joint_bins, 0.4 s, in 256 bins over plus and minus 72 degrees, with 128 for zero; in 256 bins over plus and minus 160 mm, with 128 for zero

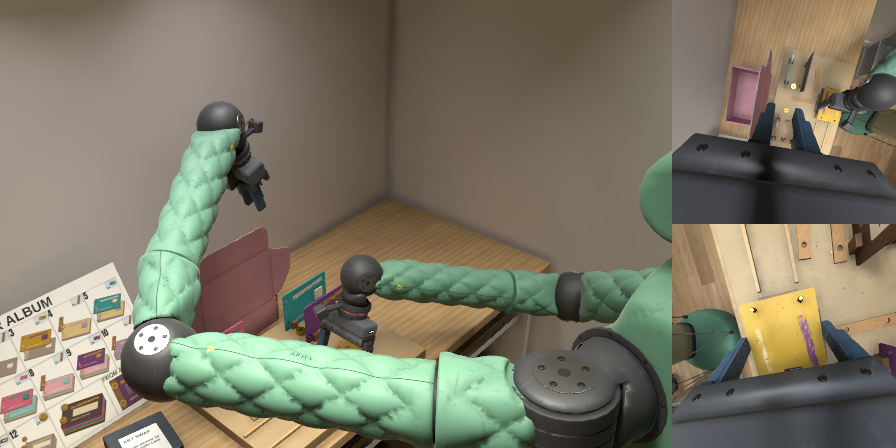R joints 55 9 -67 96 -114 90 -32, 673 230 893, -10 33 -94, 96 30 0, 99. L joints 87 50 -68 90 -84 91 -32, 880 307 1217, 14 -32 -94, -95 -31 -4, 25. Torso joints 717. Camera -368 818 1942, 75 -42 -51, -50 -87 -2

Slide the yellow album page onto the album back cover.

127 128 129 127 127 128 127 207 128 128 128 128 128 128 128 59 128
